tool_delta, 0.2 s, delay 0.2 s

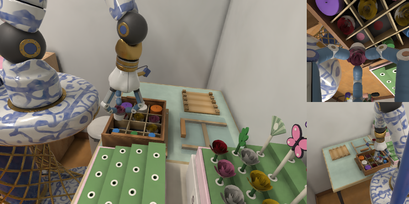R -78 346 466, -14 99 1, 32 6 -95, 31, tips 0 -24 132, 21 11 132, -20 12 132. Base. Camera 1247, 4 55 83, 100 -8 0

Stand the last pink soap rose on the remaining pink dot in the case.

R505502533500500500485t500504498i496497498m505498497 B500500500
